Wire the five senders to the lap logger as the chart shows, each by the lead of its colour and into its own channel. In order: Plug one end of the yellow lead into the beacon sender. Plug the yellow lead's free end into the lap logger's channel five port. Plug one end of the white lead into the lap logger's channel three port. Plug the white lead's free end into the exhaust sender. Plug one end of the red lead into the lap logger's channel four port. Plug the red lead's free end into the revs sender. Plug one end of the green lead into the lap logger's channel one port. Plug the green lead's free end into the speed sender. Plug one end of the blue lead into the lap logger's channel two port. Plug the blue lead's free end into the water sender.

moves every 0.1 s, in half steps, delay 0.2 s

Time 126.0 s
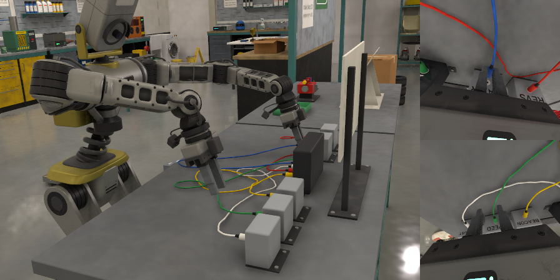C516 R501599484531594485542500591031e418528470 L576611600531594486542500591012e511554661

L512500495
L514500493
L514500493
L514500493
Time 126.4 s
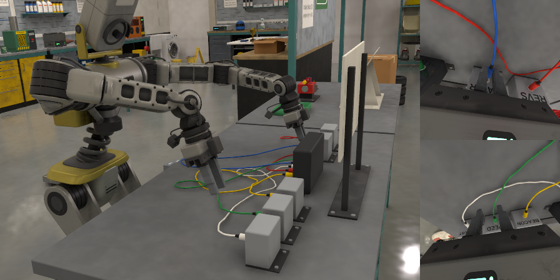C516 R501599484531594485542500591031e418528470 L579611599531594486542500591012e512554658

L520500491
L518500491
L518500493
L520500491
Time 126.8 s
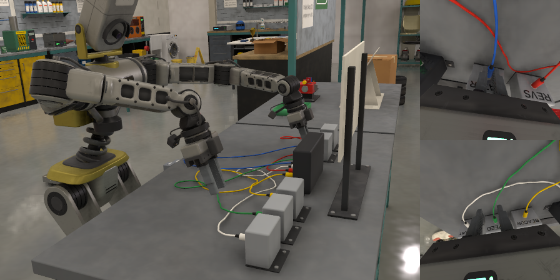C516 R501599484531594485542500591031e418528470 L581611598530594486542500591012e513554655

hold
hold
hold
L508500496
